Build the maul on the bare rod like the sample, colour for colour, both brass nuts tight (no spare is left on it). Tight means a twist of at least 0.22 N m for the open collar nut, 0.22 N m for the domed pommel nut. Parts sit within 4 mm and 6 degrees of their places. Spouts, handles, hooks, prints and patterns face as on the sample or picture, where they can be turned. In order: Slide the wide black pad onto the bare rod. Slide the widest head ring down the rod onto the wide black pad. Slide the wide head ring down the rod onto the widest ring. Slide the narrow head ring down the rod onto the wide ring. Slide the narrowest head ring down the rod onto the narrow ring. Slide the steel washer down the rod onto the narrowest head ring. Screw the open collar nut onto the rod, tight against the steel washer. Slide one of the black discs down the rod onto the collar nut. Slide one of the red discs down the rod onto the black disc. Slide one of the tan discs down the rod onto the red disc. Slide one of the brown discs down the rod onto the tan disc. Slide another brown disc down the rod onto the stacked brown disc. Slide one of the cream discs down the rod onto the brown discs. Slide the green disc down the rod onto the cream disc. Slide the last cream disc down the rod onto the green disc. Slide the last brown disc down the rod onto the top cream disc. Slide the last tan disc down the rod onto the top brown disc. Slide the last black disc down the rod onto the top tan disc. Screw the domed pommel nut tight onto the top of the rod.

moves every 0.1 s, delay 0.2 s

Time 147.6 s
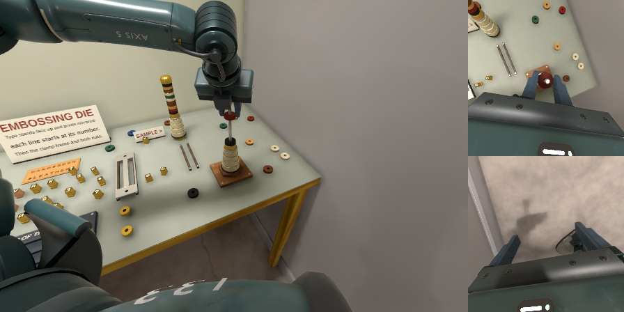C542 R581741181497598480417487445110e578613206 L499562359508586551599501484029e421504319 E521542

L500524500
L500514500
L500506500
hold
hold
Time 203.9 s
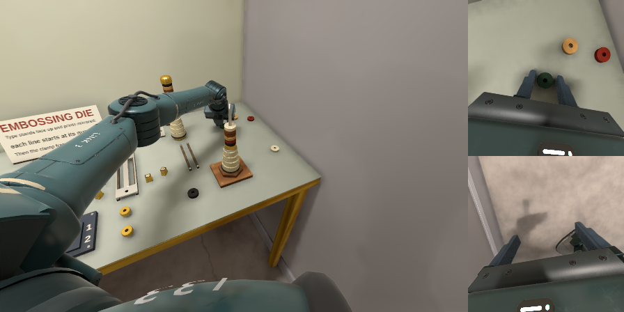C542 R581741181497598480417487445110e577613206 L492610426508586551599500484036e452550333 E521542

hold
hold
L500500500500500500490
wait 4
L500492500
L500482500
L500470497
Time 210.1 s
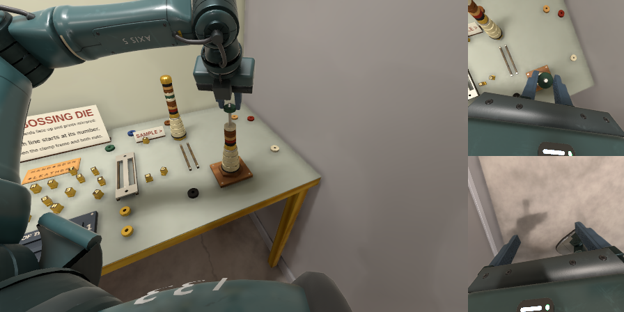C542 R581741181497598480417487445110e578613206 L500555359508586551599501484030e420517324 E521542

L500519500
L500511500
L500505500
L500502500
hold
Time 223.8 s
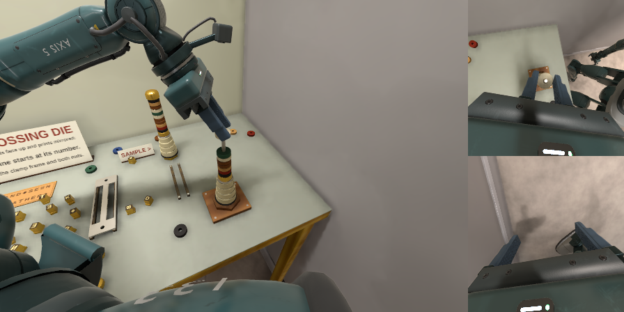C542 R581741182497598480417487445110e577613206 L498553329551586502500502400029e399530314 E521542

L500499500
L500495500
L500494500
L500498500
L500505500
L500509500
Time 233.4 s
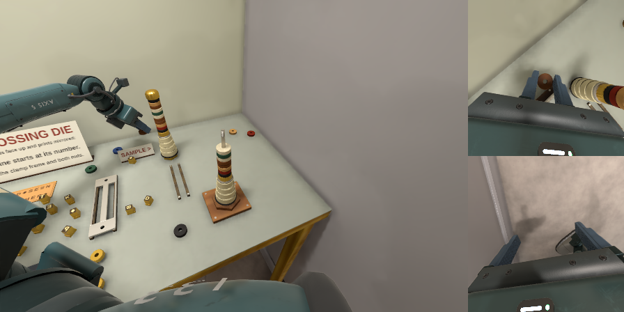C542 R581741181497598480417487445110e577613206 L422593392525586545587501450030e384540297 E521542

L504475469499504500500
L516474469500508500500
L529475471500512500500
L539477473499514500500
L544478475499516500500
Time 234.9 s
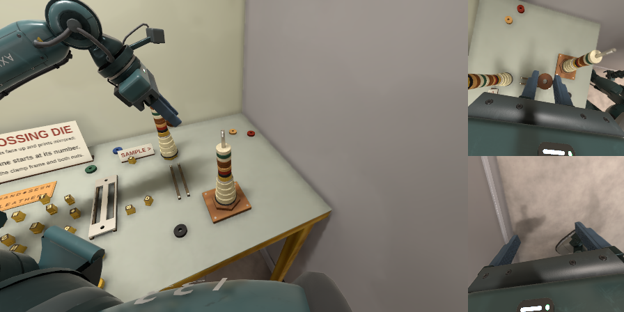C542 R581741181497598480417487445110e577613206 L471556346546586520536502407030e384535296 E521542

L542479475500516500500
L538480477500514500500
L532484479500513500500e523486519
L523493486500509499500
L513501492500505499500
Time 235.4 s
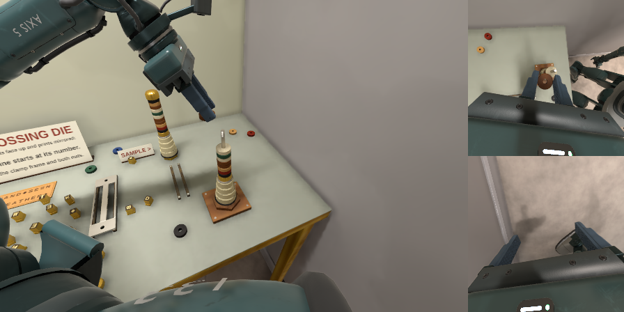C542 R581741181497598480417487445110e576613206 L492544332549587506508502400030e396528311 E521542

L506508496
L503512499
L501511500
L500508500
hold
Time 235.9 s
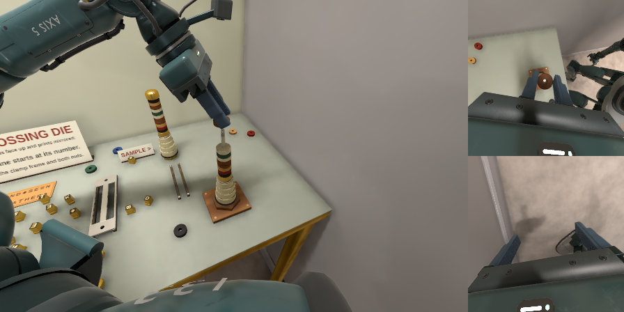C542 R581741181497598480417487445110e577613206 L498547329550587502501502400030e401526315 E521542

hold
hold
L500501500
L501502500
L501507500
L501511500
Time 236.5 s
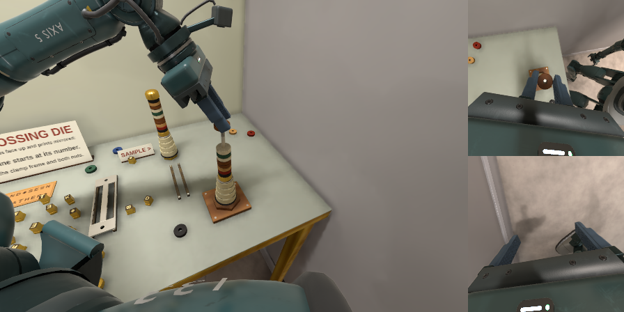C542 R581741181497598480417487445110e577613206 L498549329550586502501502400030e400527315 E521542

L500513500
L499511500
L499506500
L500502500
hold
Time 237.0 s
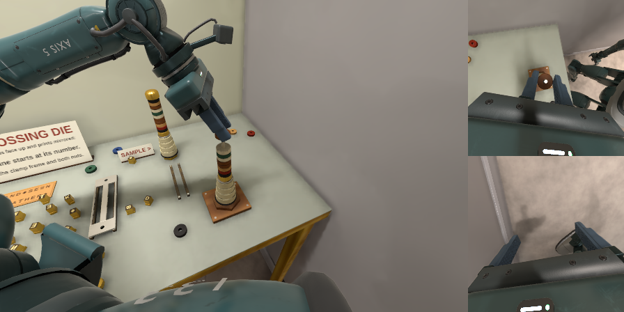C542 R581741181497598480417487445110e577613206 L498554329550586502501502400030e399529314 E521542

hold
L500504500
L500509500
L500512500
L500513500
L500510500
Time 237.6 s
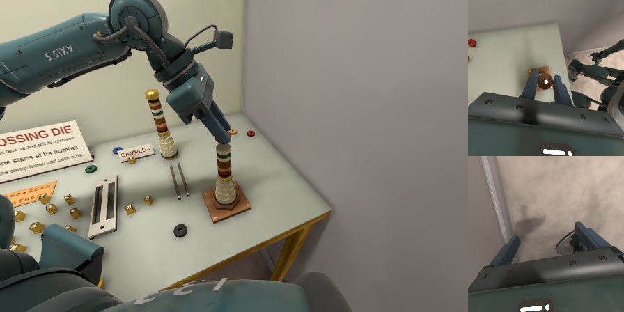C542 R581741181497598480417487445110e577613206 L498556329550586502501502400030e399530314 E521542

L500507500
hold
L500501500
hold
hold
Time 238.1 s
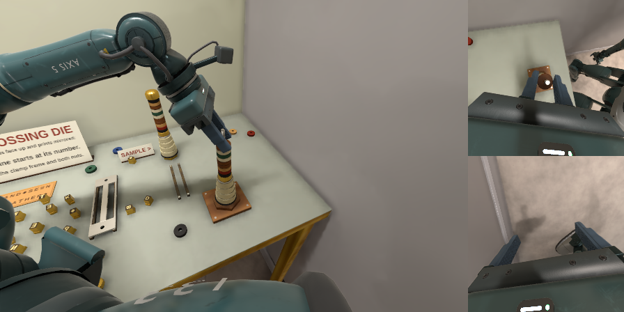C542 R581741181497598480417487445110e577613206 L498560329550586502500502400030e398532314 E521542

L500501500500501500512
hold
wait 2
L496498500
L489494500
L482490501
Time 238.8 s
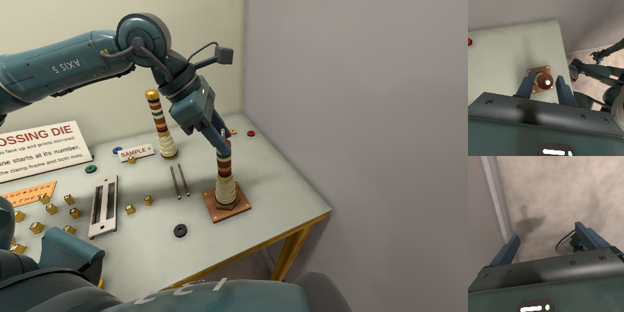C542 R581741181497598480417487445110e577613206 L498561329550586501500502400042e398532314 E521542

L476488502
L478489507500498500500
L485493516500495500500
L490498528500491501500
L492502541499487501500e503497503
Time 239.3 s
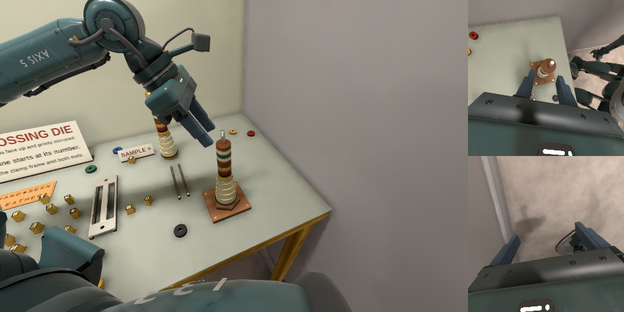C542 R581741181497598480417487445110e577613206 L489556330551586502501502400042e392532308 E521542

L494506549499484500500
L496508552501482500500
L499512553501482500500
L501514553500482500500
L504517552500482500500
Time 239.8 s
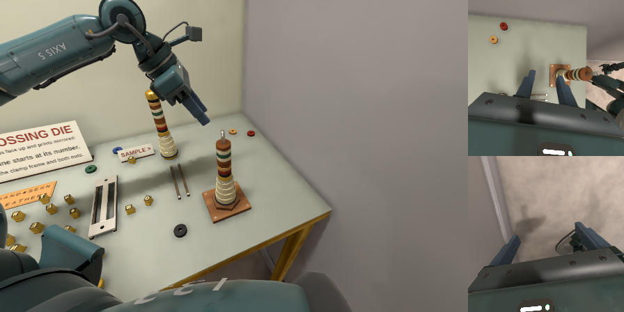C542 R581741181497598480417487445110e578613206 L485557352548587514526501403042e394532310 E521542

L506520550501483500500
L509523548501483500500
L512525547501483500500e526501518
L514527545501484500500
L515527543501484500500
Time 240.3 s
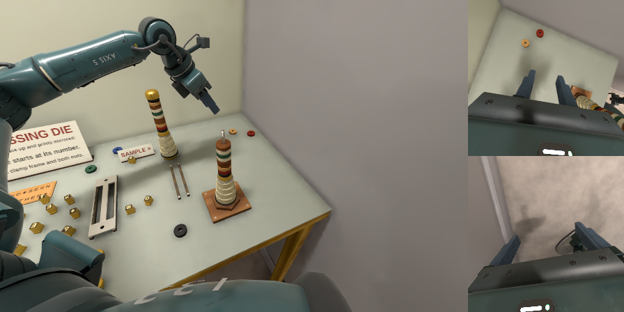C542 R581741181497598480417487445110e578613206 L487567380542586528555501417042e405534319 E521542

L517530541500484500500
L519531540501485500500
L519533537501485500500
L519535533501485500500
L517535526501488500500
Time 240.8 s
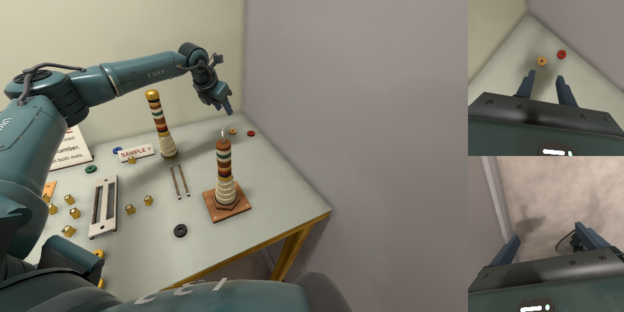C542 R581741181497598480417487445110e577613206 L496582403532586539577501436042e423537329 E521542

L511533515
L505527507
L502519502
L501510500
hold
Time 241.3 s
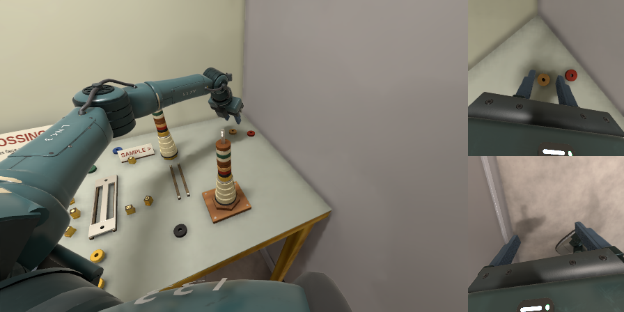C542 R581741181497598480417487445110e577613206 L502599415525586544586501449042e440545333 E521542

hold
hold
L500505499
L500511499
L500516499
L500517499
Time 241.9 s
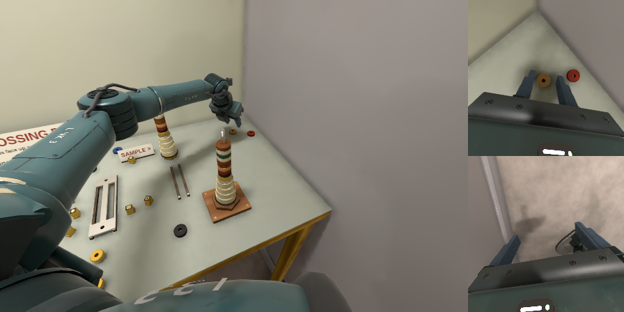C542 R581741181497598480417487445110e577613206 L503602415525586545586501449042e440546333 E521542

L500513499
L500508500
hold
hold
L500500500500499500481
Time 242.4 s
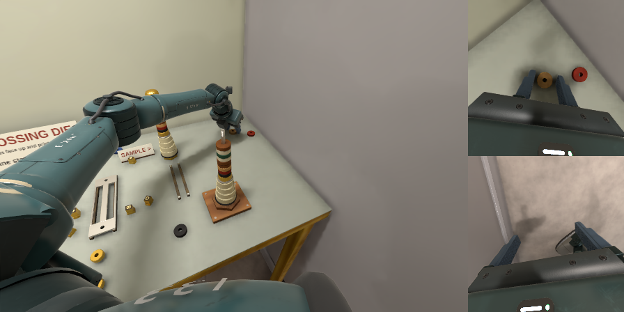C542 R581741181497598480417487445110e577613206 L503609415525586545586501449042e441550332 E521542

hold
hold
hold
hold
hold
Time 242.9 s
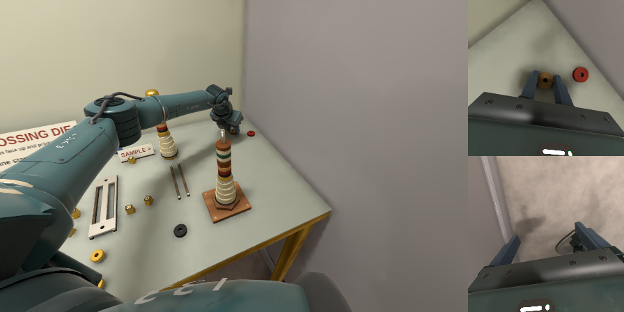C542 R581741181497598480417487445110e577613206 L503610415525586545586501450030e441550332 E521542

L500492500500500500490
L500482500
L500470497500501500500
L500461492500503500500
L499457483499507500500
L499457475499511500500
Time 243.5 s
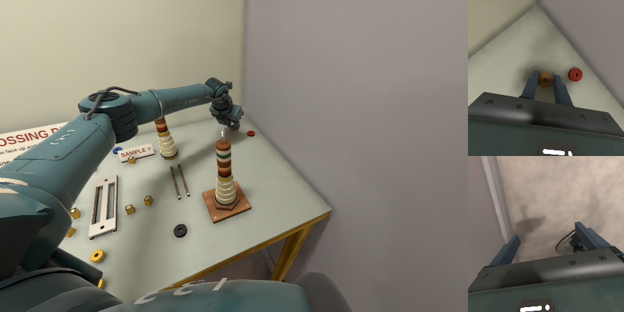C542 R581741181497598480417487445110e577613206 L503603414525586545586501449030e439546332 E521542

L499458469500513500500e471479493
L499459467500513500500
L499461465499513500500
L499462464499513500500
L499463462499513500500
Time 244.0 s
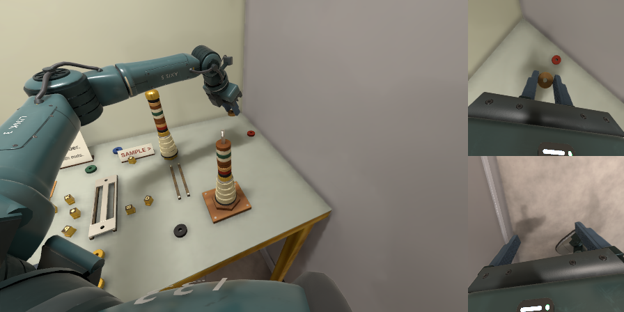C542 R581741181497598480417487445110e577613206 L502579401533586540575502434030e426535330 E521542

L499464461499514500500
L499466460499515500500
L499468458500515500500
L498471456500515500500
L498473454499516500500
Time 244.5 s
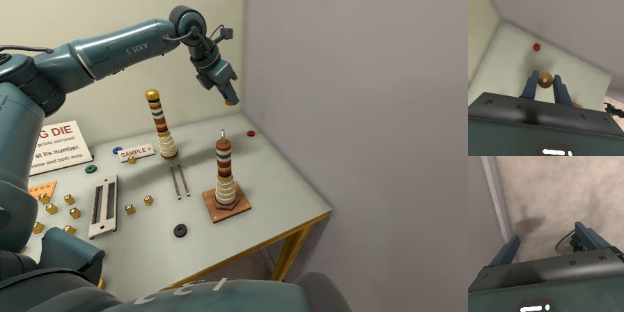C542 R581741181497598480417487445110e577613206 L501559380541586530556502417030e415529325 E521542

L498475452499517500500e487492491
Re500500500 L498478451499518500500e488492491
L498483449499518500500
L498487449499518500500
L498492452499517500500
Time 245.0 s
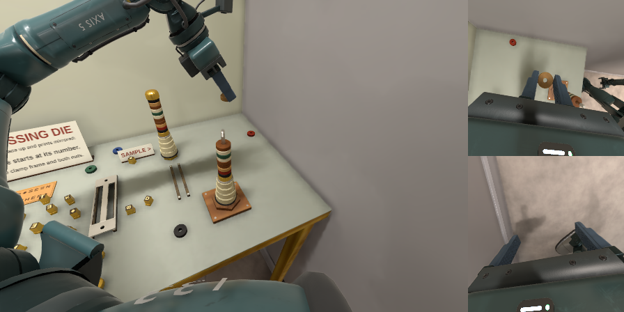C542 R581741181497598480417486445110e577613206 L499545355547586517529503404030e407525319 E521542

L499496458499515500500
L499503470499510500500
L499509482499506500500
L500512492
L501513497
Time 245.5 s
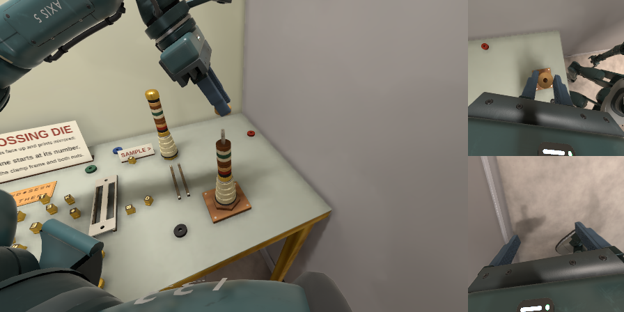C542 R581741181497598480417487445110e577613206 L498542331550587503503502400030e402526316 E521542

L500511499
L500508500
hold
hold
hold
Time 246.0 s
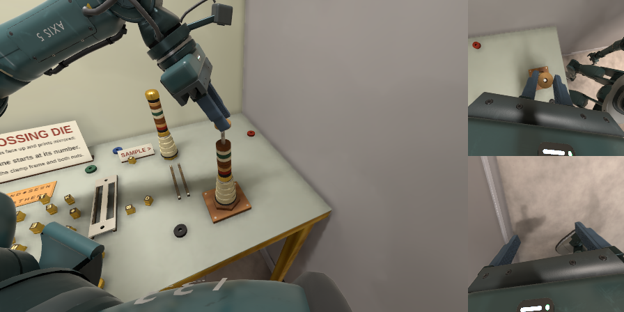C542 R581741181497598480417487445110e577613206 L498548329550587501500501400030e401528315 E521542

L500501500
L499502500
L499507500
L500511499
L500513500
L500512500
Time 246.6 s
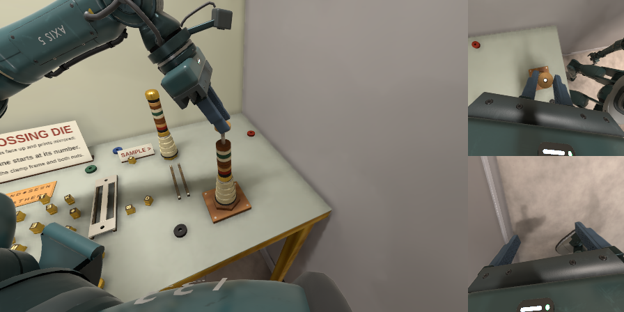C542 R581741181497598480417487445110e577613206 L498550329550587501500501400030e400529315 E521542

hold
L500504500500500500500
L500504500
hold
L500503500
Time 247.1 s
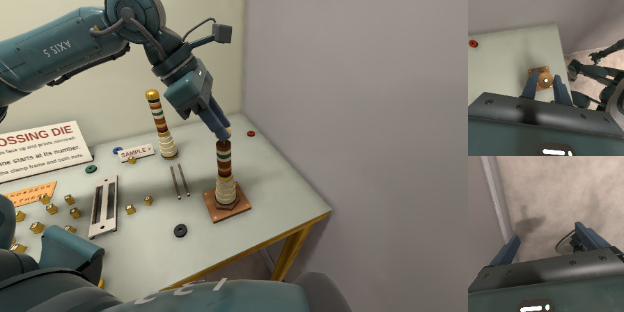C542 R581741182497598480417487445110e577613206 L498553329551586502500502400030e399530314 E521542

L500498500e501495500
L500494500
hold
hold
L500504500
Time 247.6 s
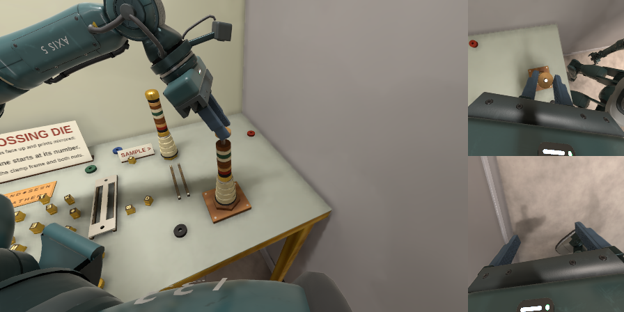C542 R581741181497598480417487445110e577613206 L498552329550587501500502400030e399529314 E521542

L500508500
L500507500
hold
hold
hold
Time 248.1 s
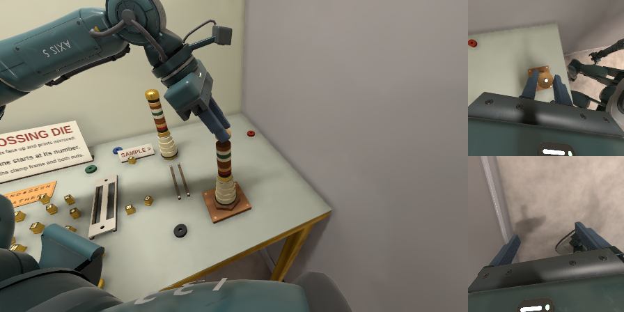C542 R581741181497598480417487445110e577613206 L498554329550586501500502400030e399530314 E521542

L500505500
L500509500
L500510500
L500508500
hold
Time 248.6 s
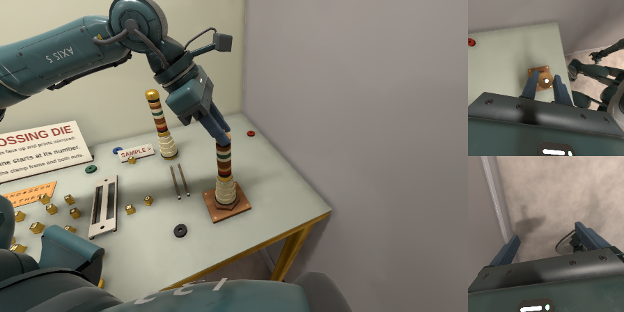C542 R581741181497598480417487445110e577613206 L498557329550586501500502400030e399530314 E521542

hold
L500501500500500500512
hold
hold
hold
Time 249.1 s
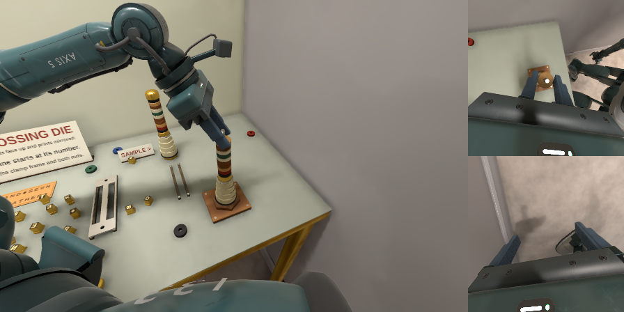C542 R581741181497598480417487445110e577613206 L498558329550586501500502400036e398531314 E521542

L498499500
L492496500
L486492500
L480490499
L477491498
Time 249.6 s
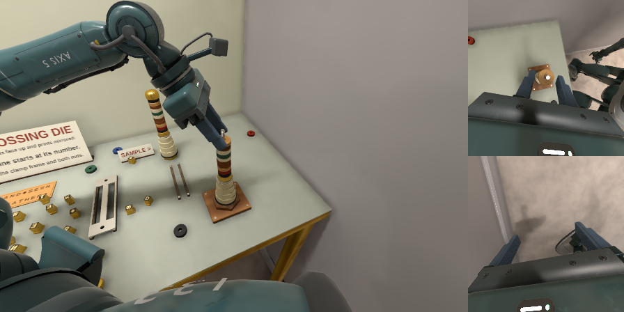C542 R581741181497598480417487445110e577613206 L496557329550586501500502400042e397531313 E521542

L482496497500502500500
L488504495500505500500
L490515491500509501500
L488525486500512501500
L487532482500515500500
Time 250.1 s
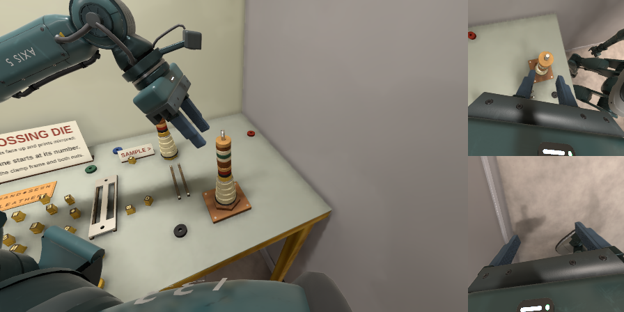C542 R581741181497598480417487445110e577613206 L486556327550586499495502400042e390533306 E521542

L486535480500518500500
L485536479500518500500
L485536479499518500500
L485536480500518500500
L486535480500518500500
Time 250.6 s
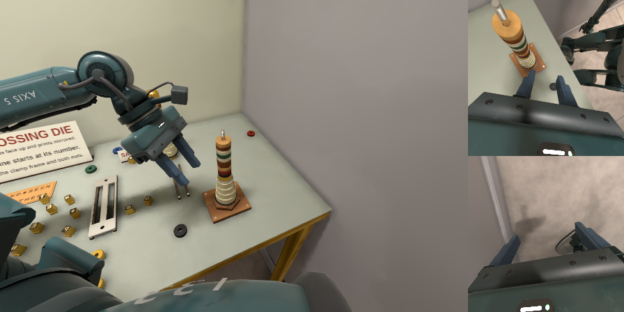C542 R581741181497598480417487445110e577613206 L479574317547587484465502406042e384537297 E521542

L487532482500516500500
L489529485500513500500
L492523490500510500500
L495518494500507501500
L497520497
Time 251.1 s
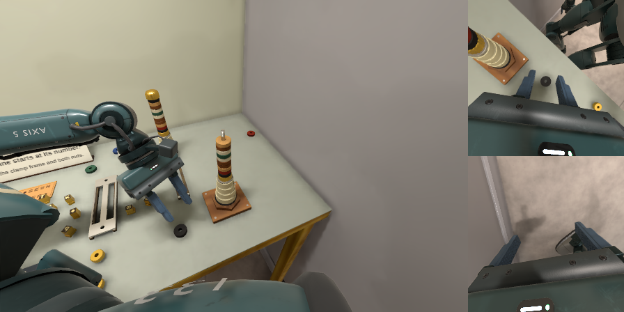C542 R581741181497598480417487445110e577613206 L472592307541587471439502421042e381540292 E521542

L498522498500501500500
L498518499
L500511500
L500505500
L500502500
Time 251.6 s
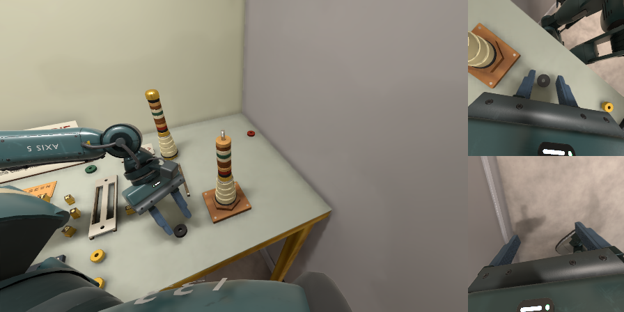C542 R581741181497598480417487445110e577613206 L471602306539587469435501424042e381541292 E521542

hold
hold
L500505500
L499511501
L499515501
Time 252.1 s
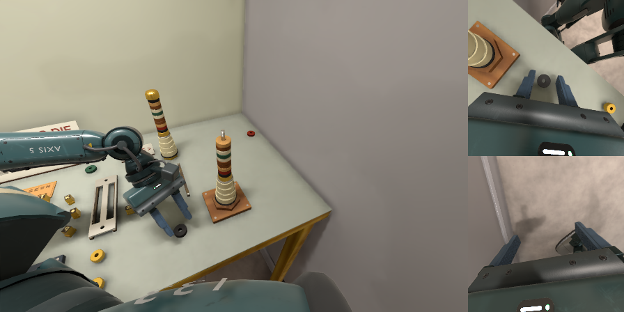C542 R581741181497598480417487445110e577613206 L471603306539587469435502424042e381541292 E521542

L499516501
L499513500
L500508500
hold
L500501500
